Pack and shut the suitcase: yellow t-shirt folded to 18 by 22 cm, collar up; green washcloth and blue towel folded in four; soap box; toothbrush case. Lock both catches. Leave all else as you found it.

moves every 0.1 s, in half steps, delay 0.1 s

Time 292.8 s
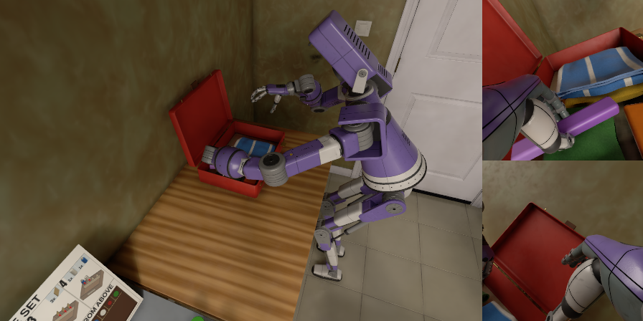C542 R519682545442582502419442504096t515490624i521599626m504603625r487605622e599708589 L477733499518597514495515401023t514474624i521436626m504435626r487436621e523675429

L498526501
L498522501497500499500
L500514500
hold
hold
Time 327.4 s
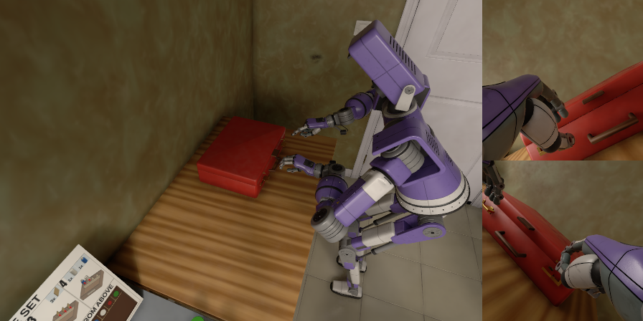C542 R570726535450586512414449506000t533578595i529610621m505541564r490537559e673694574 L543726481435569533564573476027t515474625i521433625m504432626r487432622e566701388

R487528475499530513500e490600430 L494520466492492492500
R489528474499528513500e492590425 L492522466492492492500
R491522478500526511500e492572430 L493520468495494493500
R491522480500524511500e491560432 L492522471495494493500
R491520480500522511500 L493522473493494494500
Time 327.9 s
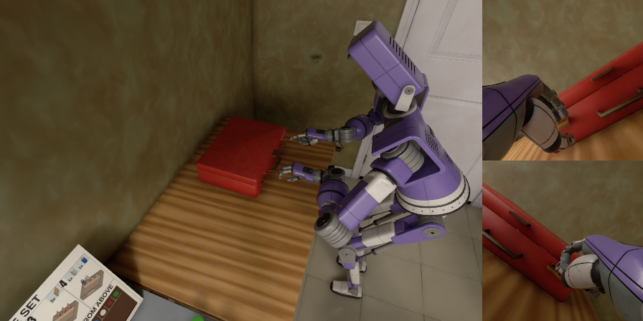C542 R567732529445580524425440528000t533578595i529610621m505541564r490537559e671715557 L541732472438574525570567476027t515474625i521433625m504432626r487432622e568699382

R491520480499522509500 L491522473493494494500
R494514485499518507500 L493518479496496495500
R497508493 L497510488
hold
hold
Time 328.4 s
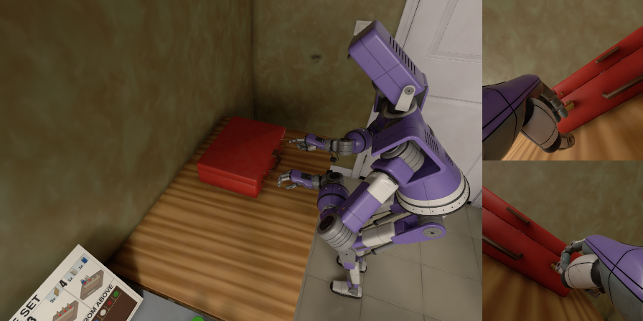C542 R566736526444577531433436538000t533578595i529610621m505541564r490537559e670722547 L540736467440577520573564476027t515474625i521433625m504432626r487432622e569698380

hold
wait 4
Lt503498500i500497501
Lt526487498i501481501m500489503r500496501
Lt546468486i503450492m499464503r499478502
Lt547451470i505440480m500434490r497449495
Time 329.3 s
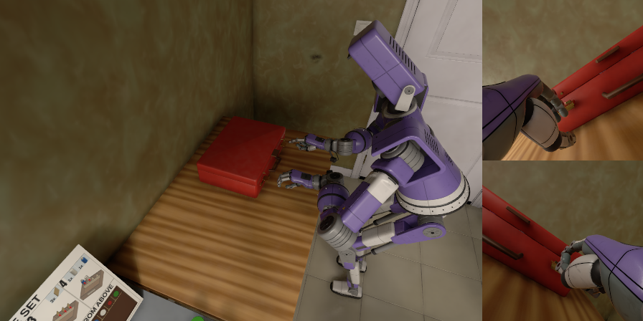C542 R566736526444577531433436538000t533578595i529610621m505541564r490537559e670722547 L540736467440577520573564476029t531468625i521420627m504426628r487430623e569698380

Lt523442458i504451476m500436481r496438482
Lt497451461m501453474r496448474
Lt487472478i501490491
Lt492491493i501495495m500496496r500494494
Lt496502504i502503503m500522515r501509507
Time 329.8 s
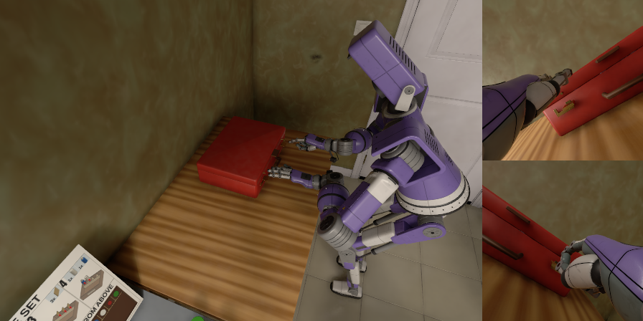C542 R566736526444577531433436538000t533578595i529610621m505541564r490537559e670722547 L540736467440577520573564476029t560399575i526361602m504349604r482356600e569698380

Lt493510512i503512510m500578519r503551522
Lt485516516i502524518m501604480r506593498
Lt479517513i501520514m501581444r506590457
Lt482513507i501513508m501534447r504550441
Lt490507502i500510504r502512461
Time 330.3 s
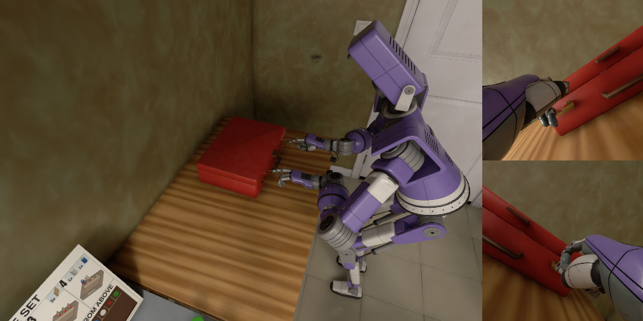C542 R566736526444577531433436538000t533578595i529610621m505541564r490537559e670722547 L540736467440577520573564476000t540416593i529383618m505460581r489460586e569698380

Lt495503500m500500493
Lt499503501m500499495r500500494
R496500502 L496502502i500501501m500499496
R491504504 L491504504500498500500
R484508509 L486508508t499501500
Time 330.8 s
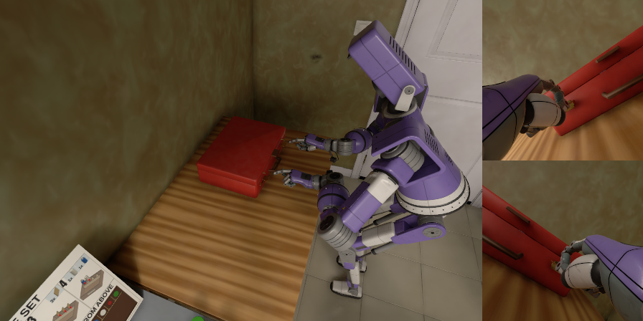C542 R565736526444577531433436538000t533578595i529610621m505541564r490537559e669722547 L540736467440577520573564476000t533422594i529390621m505460565r490463559e569699380

R479510511 L482514510
R479514511501500502500 L481518510498500501500
R480516509 L480518509
R482518508 L483518507501498502500e495502513
R485518506500500500500 L487518505
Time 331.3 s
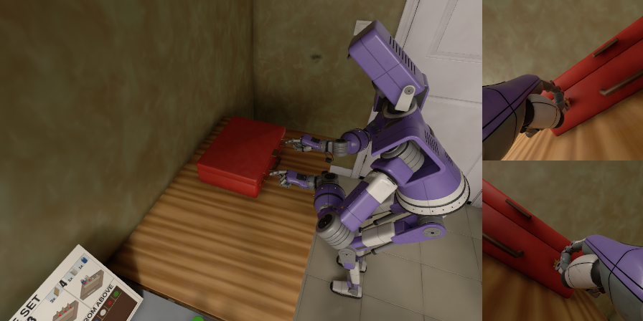C542 R560739529444576532434435538000t533578595i529610621m505541564r490537559e667723546 L535740469439577519573564476000t532422594i529390622m505460564r490463559e568700383

R492514506 L491516504500500500500
R496508502
hold
hold
hold
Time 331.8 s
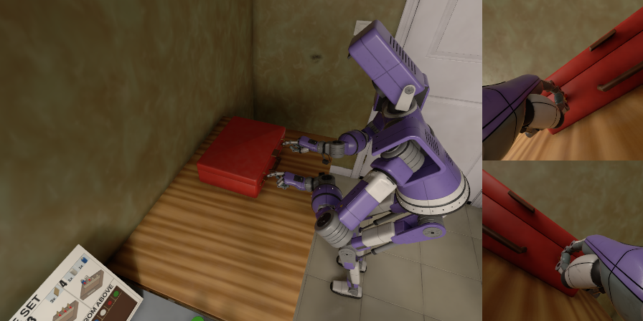C542 R558742529444576532434435538000t533578595i529610621m505541564r490537559e666723546 L533743470439577519573564477000t532422594i529390621m505460564r490463559e568700384

R501502502
R502506504 L499502503
R502510504499500498500 L499504503
R500510500 L500506504
R498508496 L502506504
R498508496 L502508504
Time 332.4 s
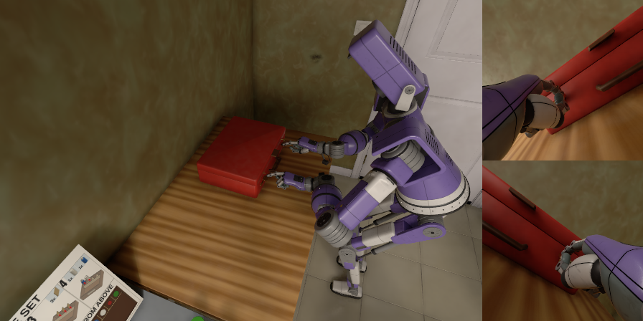C542 R559743530444577532433436538000t533578595i529612621m505541564r490537559e666723546 L533743471439577519573564477000t532422594i529389621m505460564r490463559e568701385

R498508496i500497501 L501510502
R498510496e494502502 L501510502i500503501
R497512497i501495502 L501510502
R497512499 L499512503i500505502
R498512501i502493503 L499512503i500506502
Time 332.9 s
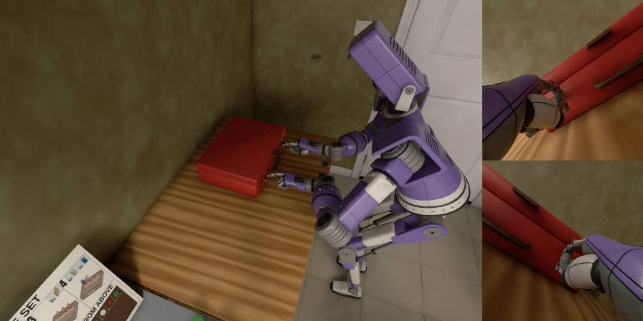C542 R558745529444576532434435538000t533578595i529613620m505541564r490537559e666724546 L534745471438576519573565477000t532422594i529387620m505460564r490463559e568702385

R501512502i501492503 L500512500i500507502
R501512502i500492503 L499510498
R501510502i498493502 L498508496500500500500i500505502
R502508504 L498506496i499505502
R502506504i497496501 L498506496
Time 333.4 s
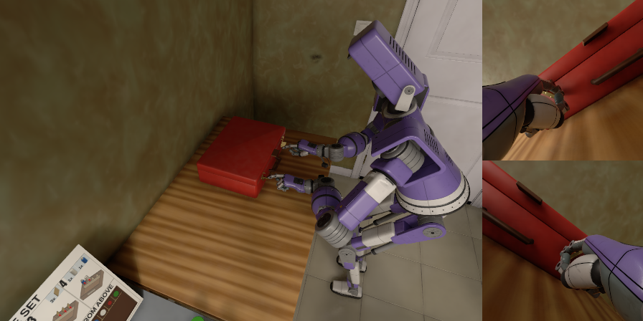C542 R558747529444577532433436538000t533578595i530607622m505541564r490537559e666724546 L533747471438576519573565477000t532422594i530392622m505460564r490463559e569702385

R502504504 Li498503501
Ri498499501
Ri498500501 Li498500500
Ri498501500
Ri499501500 Li498499500
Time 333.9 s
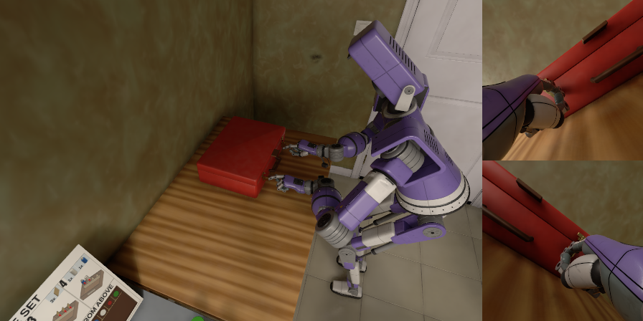C542 R559748530444577532433436538000t533578595i528606623m505541564r490537559e666723546 L533748471439577519573564477000t532422594i529393622m505460564r490463559e569702385

hold
Ri500502499 L497500499i498498500
L497498497
Li498497499
Ri500503499 L497498497i498498499
Ri500503499 L497498497i498498499
Ri500503499 L497498497i498498499
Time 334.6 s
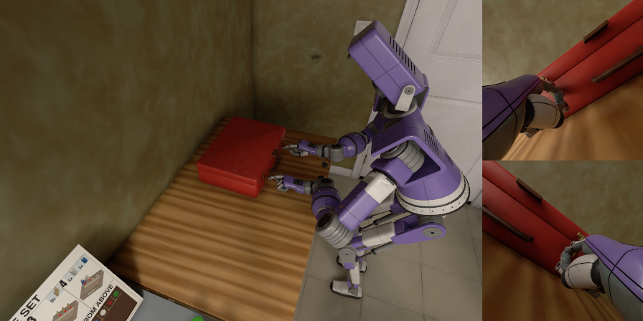C542 R559748530444577532433436538000t533578595i528609622m505541564r490537559e666723546 L533747470439577519573564477000t532422594i529391622m505460564r490463559e569702384

L498498496
L498500496i498498499
L498500496
L498500496
hold
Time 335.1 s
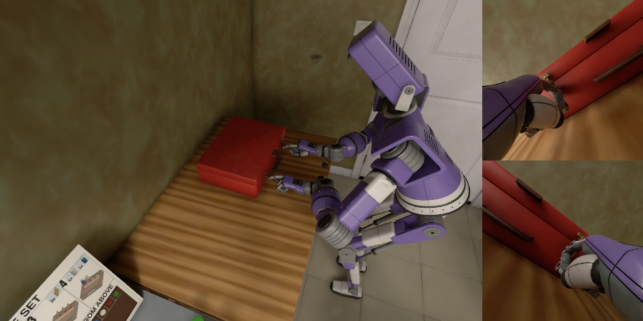C542 R559748530444577532433436538000t533578595i529611621m505541564r490537559e666724546 L533747470439577519573564477000t532422594i528390621m505460564r490463559e569702384

hold
R508494492 L509494496
R516488487 L521488493
R525482483 L528482490e501496493
R529480486501498502500i500499500 L530478489500502500500
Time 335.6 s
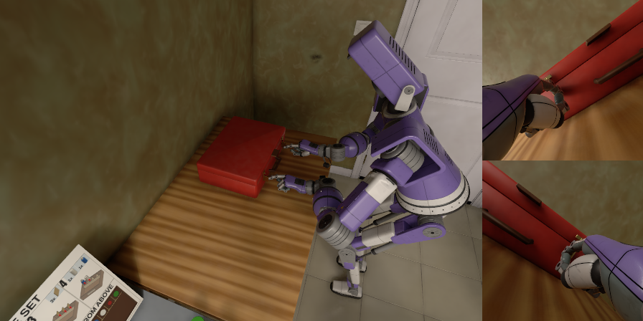C542 R561746527444577532433436538000t533578595i528611621m505541564r490537559e668723545 L536745468439577519573564477000t532422594i527389621m505460564r490463559e569701383

R531474491502494504500 L529474486501506502500i501500500
R535472496502488504500 L526472480502510504500i502501501
R539468501502484506500 L527468471504514505500
R544466505502484506500e540450553 L524466464504516505500
R545464509502484506500e538442558 L524466459502516506500
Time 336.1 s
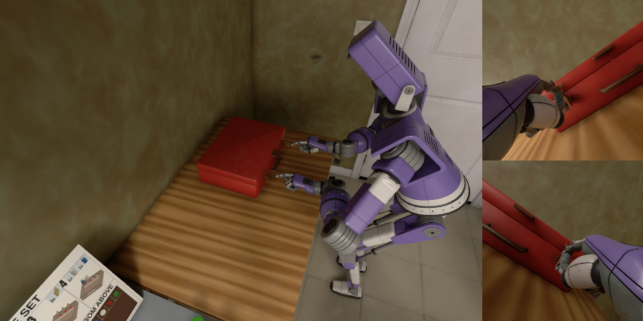C542 R571738527438574527432433530000t533578595i528610621m505541564r490537559e677716553 L543737463439574527568567471000t532422594i529390622m505460564r490463559e572695373

R544468512502482506500 L521468458502516506500
R544470516502482506500 L521470456505516507500
R543470519501482508500 L519472457505516507500
R541474520501484508500 L517476458502514506500
R537478521502486506500 L514480461502514506500
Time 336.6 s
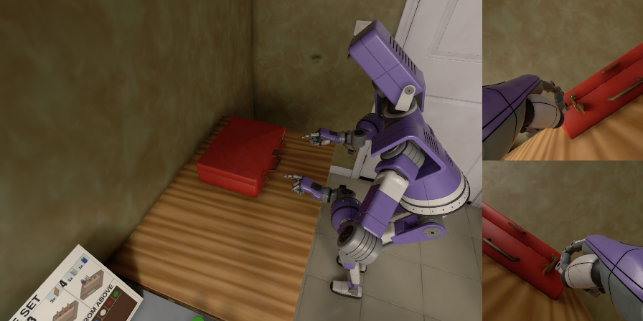C542 R583729531430570517433428517000t533578595i528610621m505541564r490537559e686697568 L549729451439570537560571464000t532422594i529390622m505460564r490463559e579682358

R533480521502486504500 L513482464502514506500
R531482522502486504500 L511484465503512503500
R528486521502488504500 L507486466503510503500
R524488520502490504500 L507488471502510504500
R514494512 L505494481
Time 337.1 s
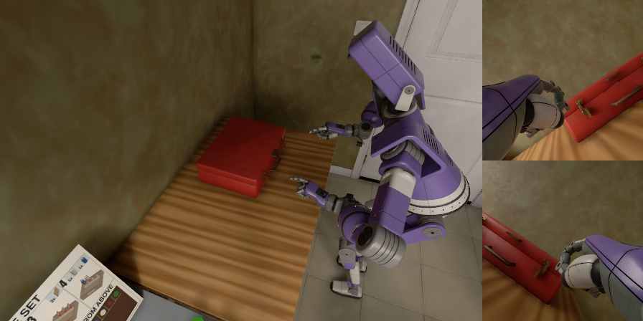C542 R589725535427567510433426510000t533578595i528610621m505541564r490537559e686676578 L551725444441567545554574460000t532422594i529390622m505460564r490463559e587670350

R506498504
hold
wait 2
Lt500506508i499501500m500501504r500500501
Lt497530526i496502502m500499523r500503514
Lt491558531i494503502m499474552r499491545
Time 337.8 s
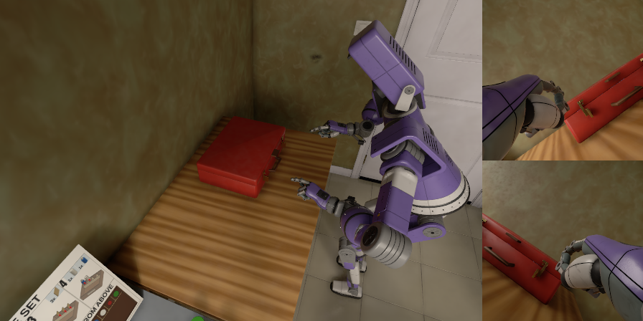C542 R590725536427567510434426509000t533578595i528610621m505541564r490537559e685675579 L551725443441567545553574459000t532426599i528391622m505461567r490463560e587669350

Lt487569522i494504502m499441554r498453560
Lt486557506i496503501m499443534r498435546
Lt490538497m500463509r499447518
Lm500481500r500475501
Lr500486498
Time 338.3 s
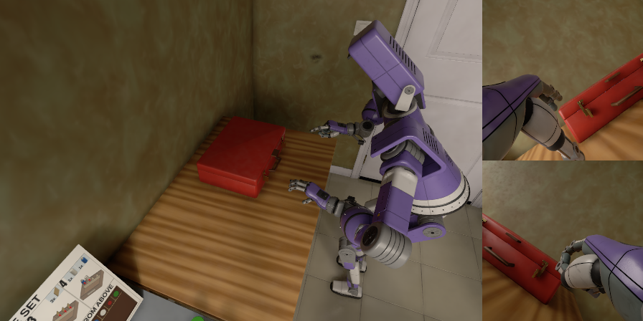C542 R590725536427567510434426509000t533578595i528610621m505541564r490537559e685675579 L551725443441567545553574459094t516507625i521394624m504402626r488404624e587669350

hold
Rt500497504i500500501m500499502
Rt498480519i498499502m500499517r500498508
Rt493453531i495497503m499516546r499501534
Rt488430526i493495502m499544556r498530558
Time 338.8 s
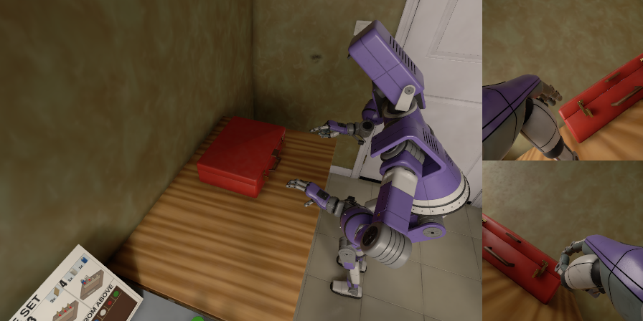C542 R590725536427567510434426509000t532567607i527610622m505538575r490535564e685675579 L551725443441567545553574459096t515512623i521394624m504393625r488393622e587669350

Rt487436511m499563540r498568552
Rt488454498m499550515r498566527
Rt493476496
Rm500510499r500514498
Rm500504500r500505499
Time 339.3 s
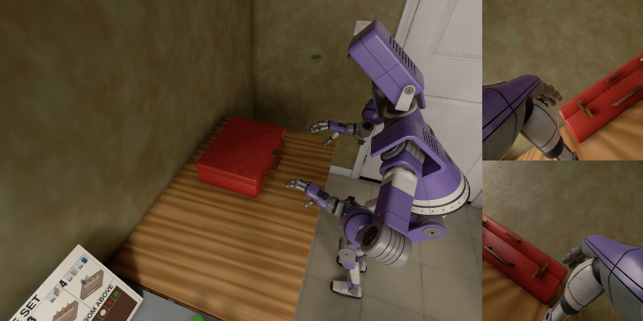C542 R590725536427567510434426509096t516490624i521601626m504603625r487603622e685675579 L551725443441567545553574459096t515512623i521394624m504393625r488393622e587669350

hold
hold
hold
hold
hold
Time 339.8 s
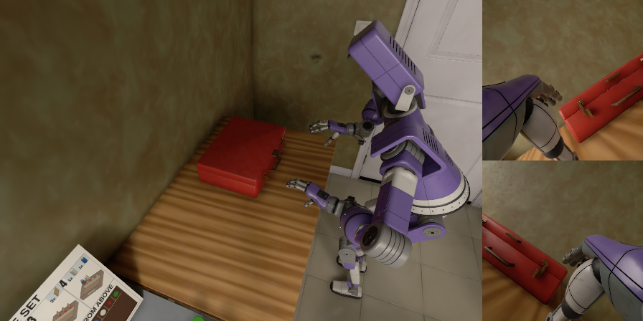C542 R590725536427567510434426509096t515488623i521601626m504606625r487607622e685675579 L551725443441567545553574459096t515512623i521394624m504393625r488393622e587669350

hold
hold
hold
hold
hold
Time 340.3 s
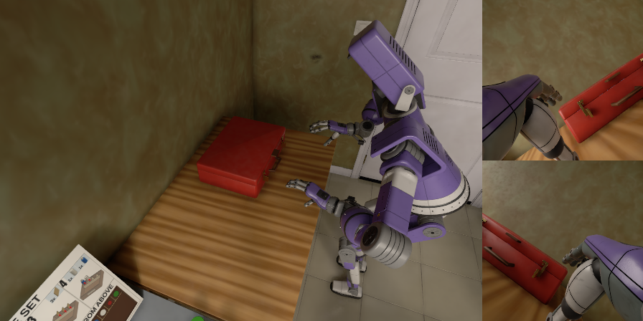C542 R590725536427567510434426509096t515488623i521601626m504606625r487607622e685675579 L551725443441567545553574459096t515512623i521394624m504393625r488393622e587669350

done
